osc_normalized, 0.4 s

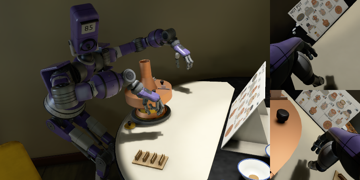R 556 -123 126, 0 0 -100, 96 29 0, 29, tips 15 25 124, 24 69 125, 6 69 126, -10 40 66. L 578 344 193, 0 0 -100, -95 31 0, 60, tips 14 -9 124, 24 -84 125, 6 -84 125, -10 -40 66. Base. Camera 1001 -1072 712, -45 80 -40, 89 43 -14

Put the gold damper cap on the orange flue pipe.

[0.000, 0.000, 0.000, 0.000, 0.000, 0.000, 0.40, 0.000, 0.000, 0.000, 0.000, 0.000, 0.000, 0.000, 0.000, 0.000, 0.000, 0.000, 0.000, 0.002, -0.001, 0.003, 0.001, -0.003, 0.013, -0.25, 0.000, 0.000, 0.000, 0.000, 0.000, 0.000, 0.000, 0.000, 0.000, 0.000, 0.000, 0.000, -0.348, -0.218, 0.000]
